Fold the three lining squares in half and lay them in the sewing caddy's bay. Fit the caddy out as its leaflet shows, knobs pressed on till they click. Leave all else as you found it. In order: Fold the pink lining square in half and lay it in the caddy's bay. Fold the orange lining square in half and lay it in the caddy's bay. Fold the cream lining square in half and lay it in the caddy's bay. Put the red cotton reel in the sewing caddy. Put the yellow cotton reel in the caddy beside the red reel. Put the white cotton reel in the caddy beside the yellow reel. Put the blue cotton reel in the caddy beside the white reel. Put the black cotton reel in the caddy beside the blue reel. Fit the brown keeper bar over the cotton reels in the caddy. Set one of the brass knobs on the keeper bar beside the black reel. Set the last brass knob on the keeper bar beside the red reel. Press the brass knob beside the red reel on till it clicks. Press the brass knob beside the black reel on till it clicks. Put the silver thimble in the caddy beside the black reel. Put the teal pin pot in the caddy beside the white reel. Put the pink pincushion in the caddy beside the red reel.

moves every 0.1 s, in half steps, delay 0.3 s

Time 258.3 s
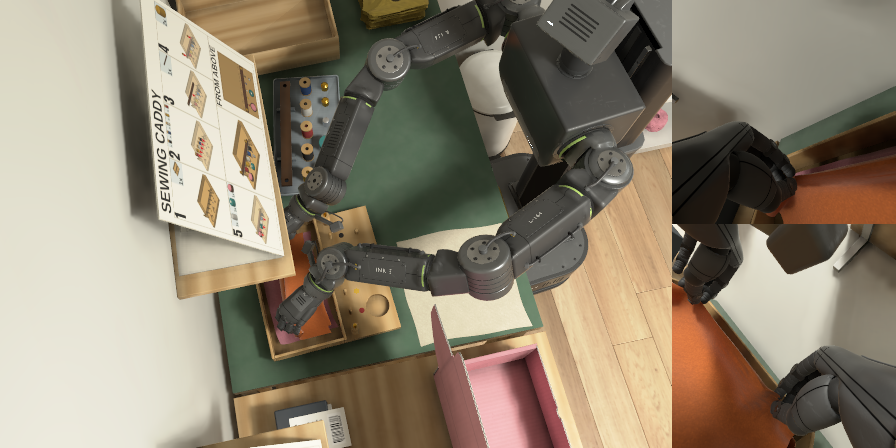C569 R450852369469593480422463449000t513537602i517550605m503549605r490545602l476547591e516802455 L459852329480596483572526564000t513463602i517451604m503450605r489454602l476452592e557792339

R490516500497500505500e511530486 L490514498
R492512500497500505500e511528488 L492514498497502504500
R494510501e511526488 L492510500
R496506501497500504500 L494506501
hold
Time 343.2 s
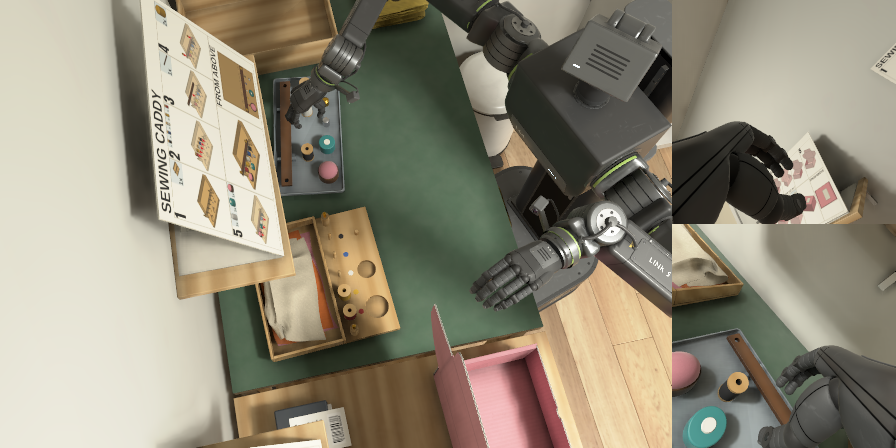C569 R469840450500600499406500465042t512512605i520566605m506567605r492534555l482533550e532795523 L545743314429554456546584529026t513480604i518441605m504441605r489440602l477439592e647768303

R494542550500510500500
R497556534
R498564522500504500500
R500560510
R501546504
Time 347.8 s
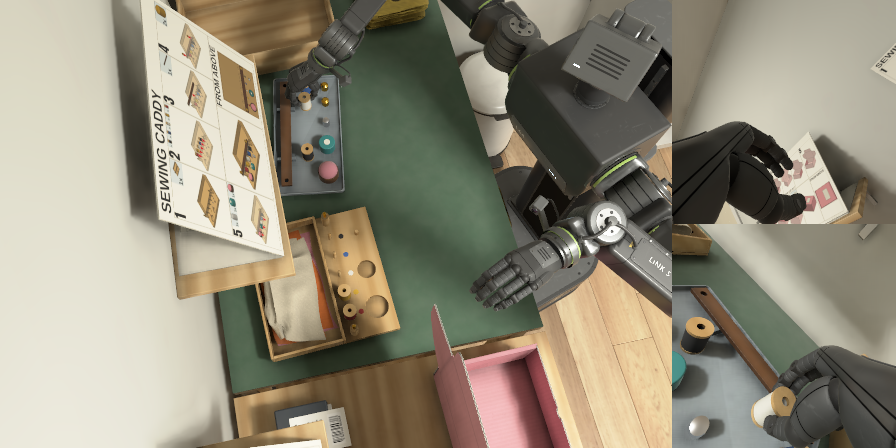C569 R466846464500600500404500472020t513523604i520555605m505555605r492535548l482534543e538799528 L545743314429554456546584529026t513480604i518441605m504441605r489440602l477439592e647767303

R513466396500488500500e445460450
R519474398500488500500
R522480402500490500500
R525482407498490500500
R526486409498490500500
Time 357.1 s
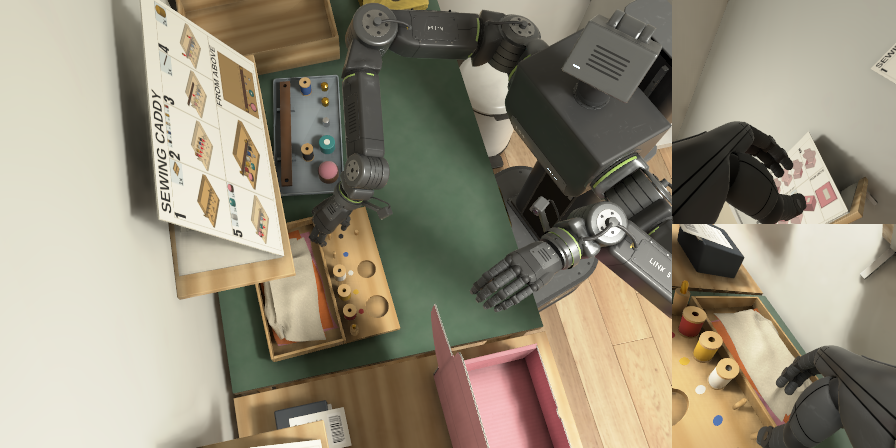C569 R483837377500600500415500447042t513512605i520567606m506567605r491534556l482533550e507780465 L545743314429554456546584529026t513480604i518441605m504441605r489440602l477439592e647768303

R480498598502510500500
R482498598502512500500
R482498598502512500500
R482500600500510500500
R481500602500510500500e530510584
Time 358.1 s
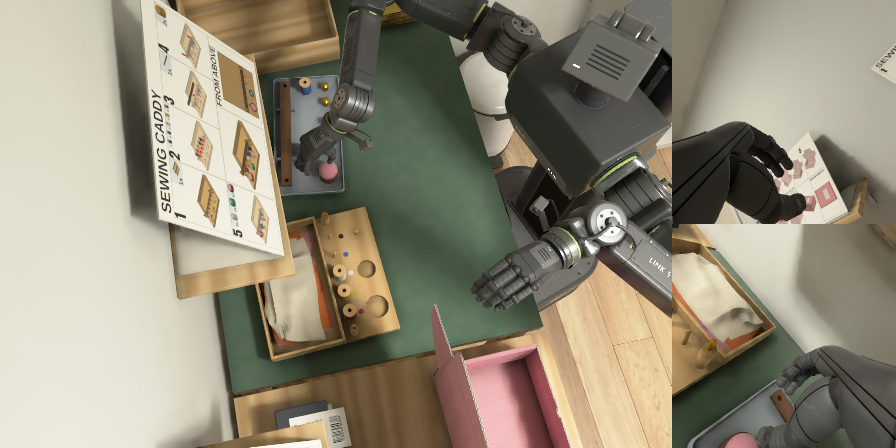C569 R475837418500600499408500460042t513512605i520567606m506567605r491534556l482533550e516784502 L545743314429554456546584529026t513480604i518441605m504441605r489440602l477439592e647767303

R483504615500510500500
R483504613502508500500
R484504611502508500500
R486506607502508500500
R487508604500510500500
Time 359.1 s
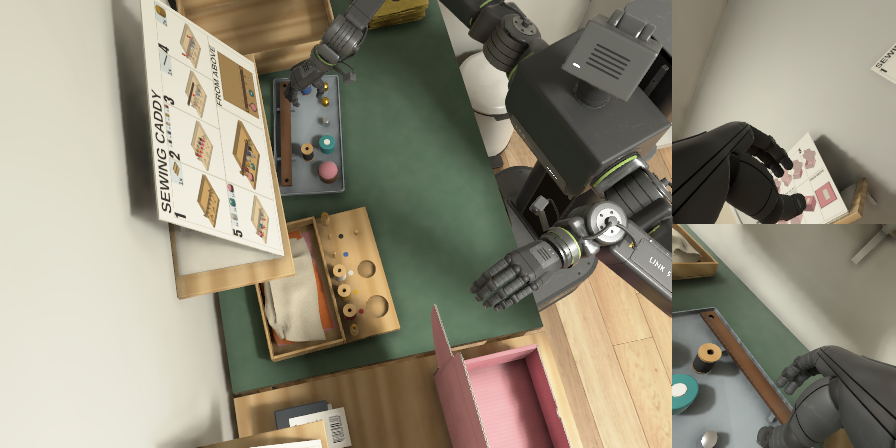C569 R468839463500600499404500473042t513512605i520567606m506567605r491534556l482533550e539798528 L545743314429554456546584529026t513480604i518441605m504441605r489440602l477439592e647767303

R492520560500510500500e526520511
R494534550500508500500
R494548538502506500500
R497562526
R501562515500504500500
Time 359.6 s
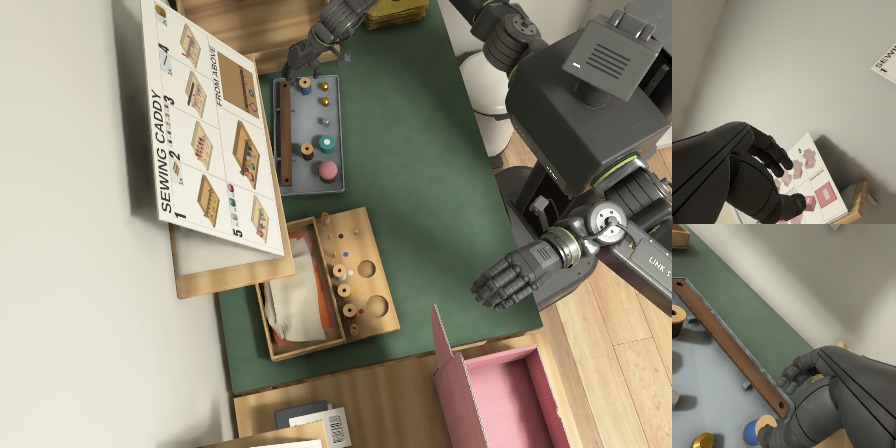C569 R466843478500600499402500478042t513512605i520567606m506567605r491534556l482533550e546802532 L545743314429554456546584529026t513480604i518441605m504441605r489440602l477439592e647767303

R503550507500502500500
R504534503
hold
hold
hold
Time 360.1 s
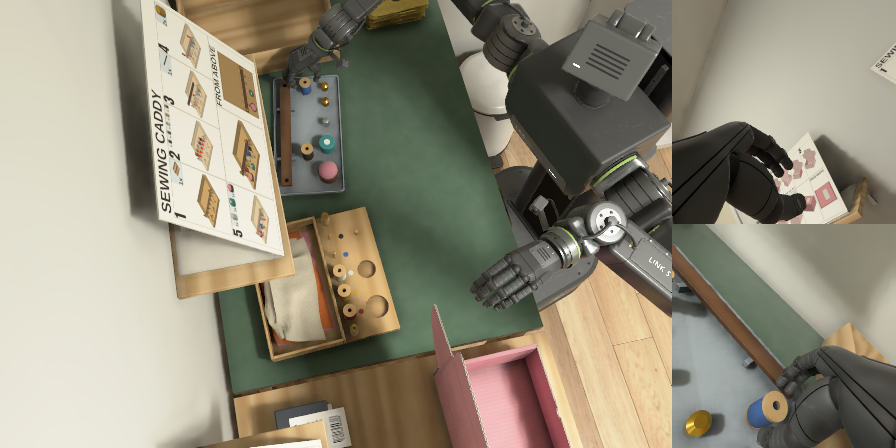C569 R465855481501600500402501481042t513512605i520567606m506567605r491534556l482533550e547803533 L545743314429554456546584529026t513480604i518441605m504441605r489440602l477439592e647767303

hold
hold
hold
R502498498
R503498496
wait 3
Rt500503500i500497500m500497500
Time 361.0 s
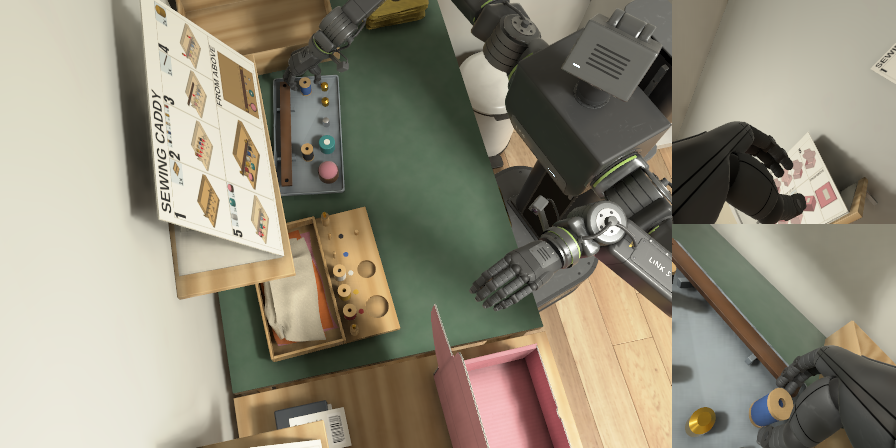C569 R466856481501600500402501480042t513512605i520567606m506567605r491534556l482533550e547803533 L545743314429554456546584529026t513480604i518441605m504441605r489440602l477439592e647767303

Rt500505500i500495500m500495500
Ri500495500m500495500
Rt500505500i500494500m500495500
Rt500505500i500494500m500495500
Rt500505500i500494500m500495500
Rt500505500i500494500m500495500
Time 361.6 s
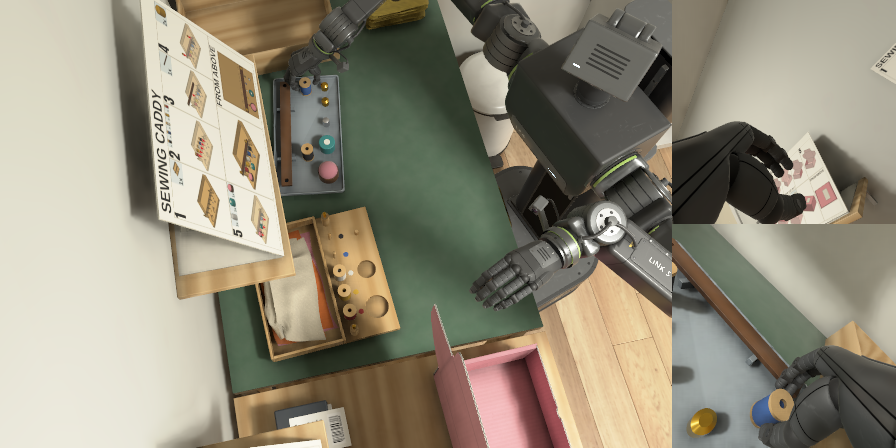C569 R466856481501600500402501480033t513516605i520562606m506562605r491534556l482533550e547803533 L545743314429554456546584529026t513480604i518441605m504441605r489440602l477439592e647767303

Rt500505500i500494500m500495500
Rt500500499i500499500m500494500
Rt500507498i500496499m500498499
Rt501516495i499493497m499495497r500500498l501500498
Rt502523493i499490496m499493496
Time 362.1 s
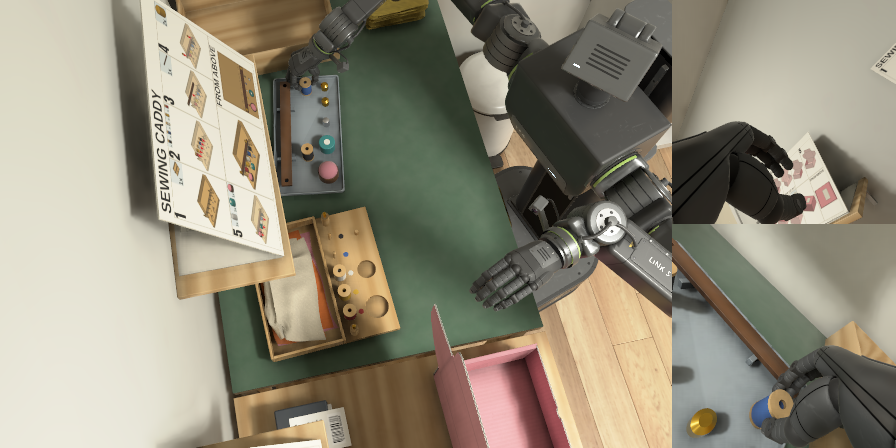C569 R466856481501600500402501480023t513520605i520555606m506556606r491534556l482533550e547803533 L545743314429554456546584529026t513480604i518441605m504441605r489440602l477439592e647767303

Rt502521494r500500497
Ri498489497m500492497l501500498
Ri498488497r500500498
Rt503520494r500500498l500500498
Ri498487496r500500498l500500498
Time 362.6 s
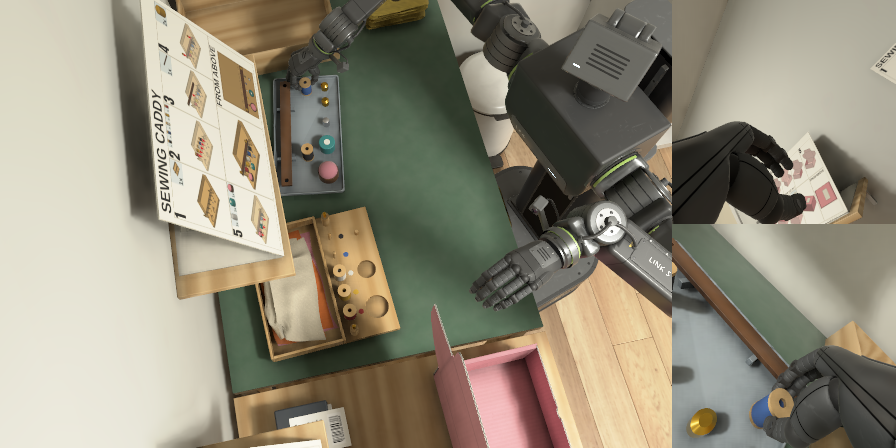C569 R466856481501600500402501480020t512522604i521555605m505554605r492534553l482533548e547803533 L545743314429554456546584529026t513480604i518441605m504441605r489440602l477439592e647767303

Rt503521493r500500498
Rm500491497r500500498l500500498
Rt503522492i498486495r500500498l500501498
hold
R502492500
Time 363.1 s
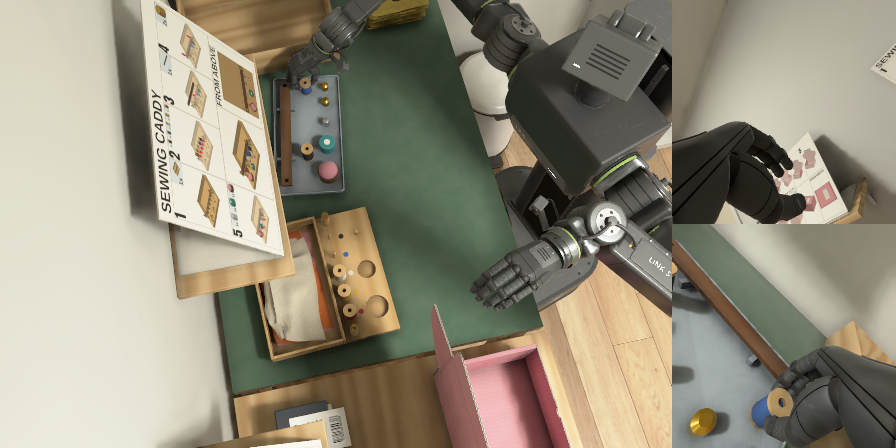C569 R466856481501600500402501480020t513522604i521555606m505554605r492533550l482533545e547803533 L545743314429554456546584529026t513480604i518441605m504441605r489440602l477439592e647767303

R502480500t503522493m499491496r500501499l500501499
R502462500
R502444498500498502500
R501436494
R501436484500494502500r500501499
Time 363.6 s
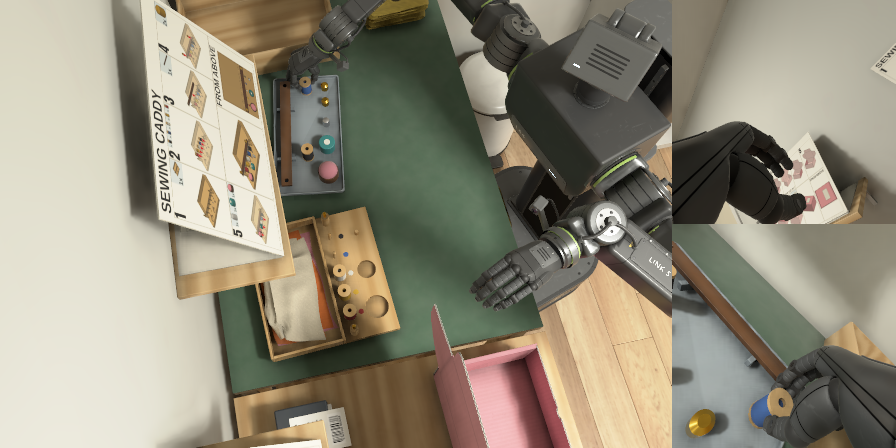C569 R466853481501600500402501481019t513522604i521555606m505554605r492534548l482535543e547803533 L545743314429554456546584529026t513480604i518441605m504441605r489440602l477439592e647767303

R497444463500492500500
R495452436500490500500
R494462411500488500500
R495468395500488500500
R504476391500488500500
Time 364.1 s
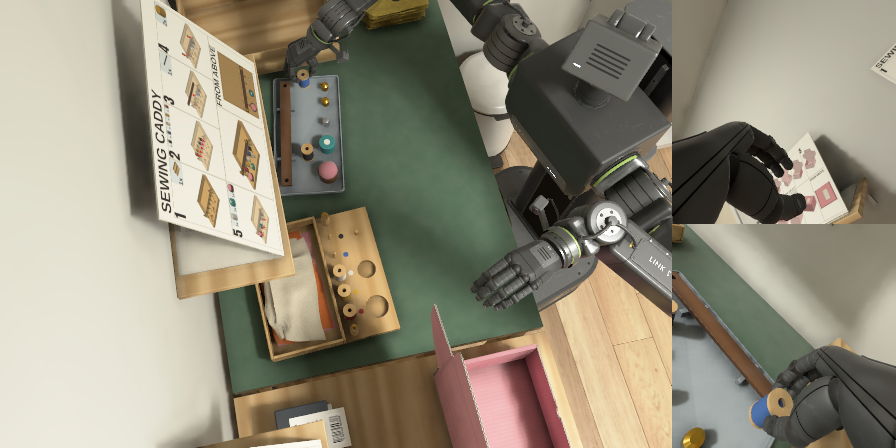C569 R465841475500600500403500477019t513522604i521555606m505554605r492535547l482535543e544801531 L545743315429554455546584529026t513480604i518441605m504441605r489440602l477439592e647767303

R513480395500490500500
R522484400500490502500e453468458
R525486405500492502500e455468458
R527488407500492500500e456464454
R529490408498492500500
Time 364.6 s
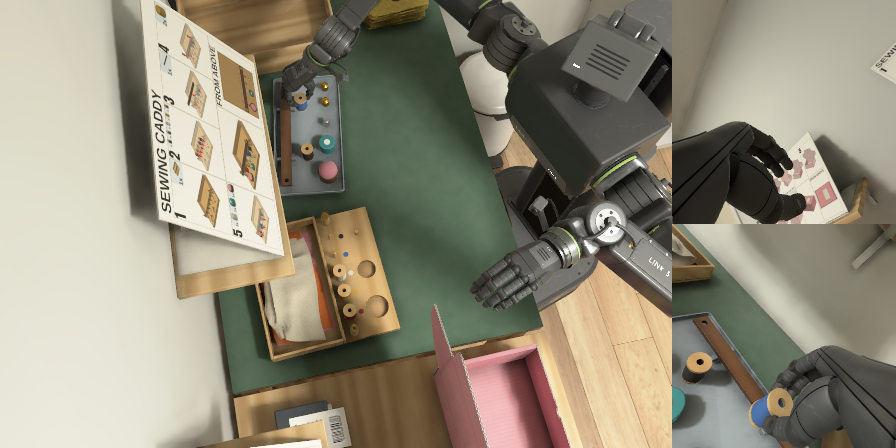C569 R465836454500600500405500469019t513522604i521555606m505554605r492535547l482535543e532794523 L545743314429554456546584529026t513480604i518441605m504441605r489440602l477439592e647767303

R529492406498492500500
R529492406498492500500
R529492406500492500500t504522492i496486495m500492497r499501500
R530492404
R530494404500494500500
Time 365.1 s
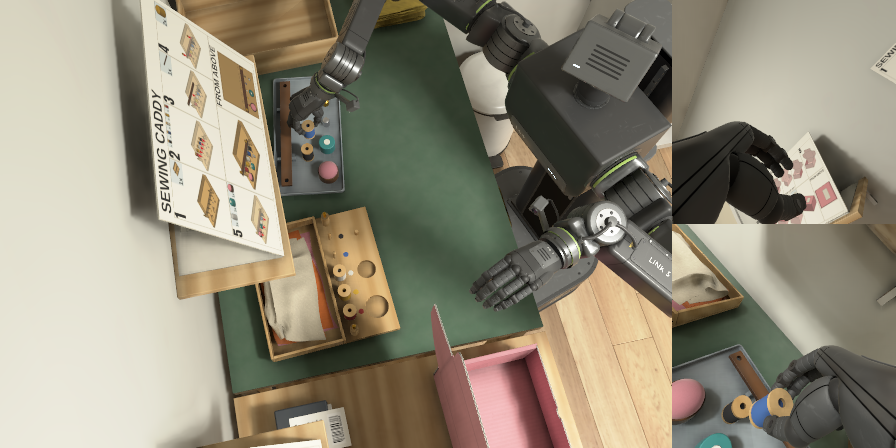C569 R471835434500600500407500464019t513522604i521555606m505554605r492535547l482535543e523788513 L545743314429554456546584529026t513480604i518441605m504441605r489440602l477439592e647767303

R530494404498492500500
R528494404498492500500e465474421
R530496404498492500500e468474416
R529498406500492500500
R529498406500492502500t501522493m500493497
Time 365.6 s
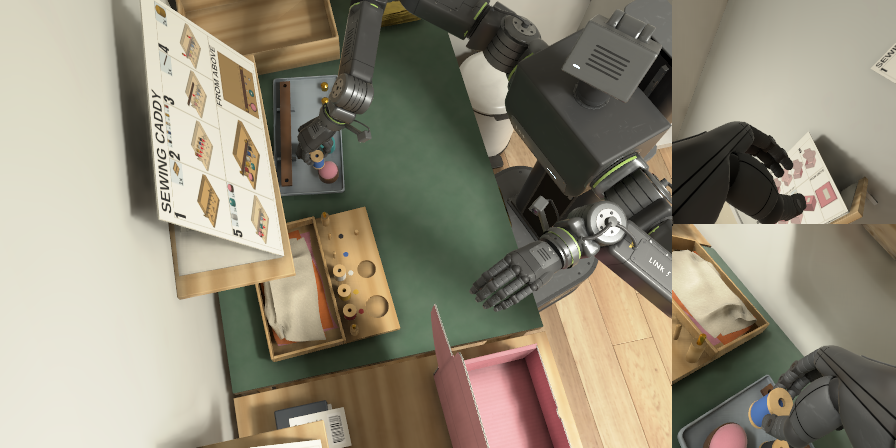C569 R476833414500600500409500459019t514522604i519555606m505554605r491536547l482535543e514782498 L545743314429554456546584529026t513480604i518441605m504441605r489440602l477439592e647767303

R527498406500490502500
R525498405498490500500
R523498405498488500500
R521498404498488500500
R515502403500488502500
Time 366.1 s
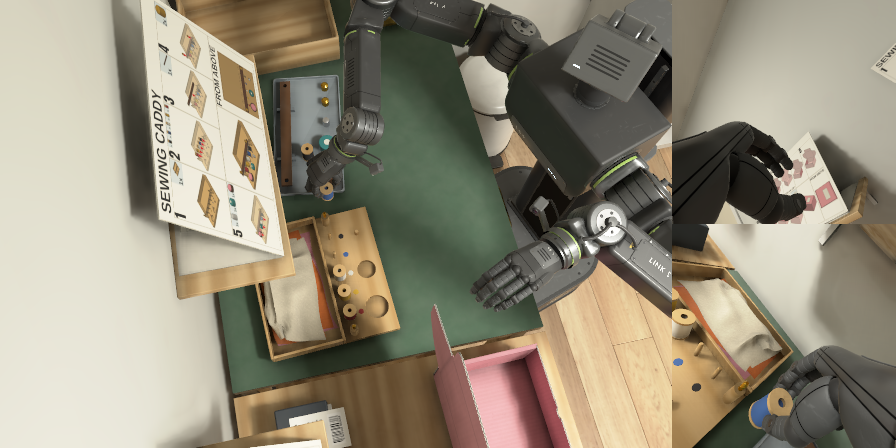C569 R481833394500600500412500453019t514522604i519555606m505554605r491536547l482535543e509779480 L545743314429554456546584529026t513480604i518441605m504441605r489440602l477439592e647767303

R508508400500490502500
R504516409500492500500e500506408
R501526427498494500500t501522492
R501532453
R501534476498498502500
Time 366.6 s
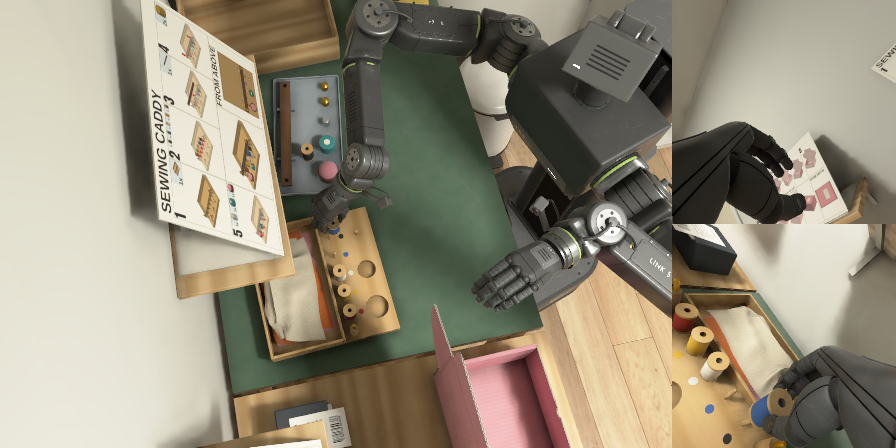C569 R484835373500600501415500447019t514522604i519555606m505554605r491536547l482535543e507779461 L545743314429554456546584529026t513480604i518441605m504441605r489440602l477439592e647767303

R502528492
R500518498
hold
hold
hold
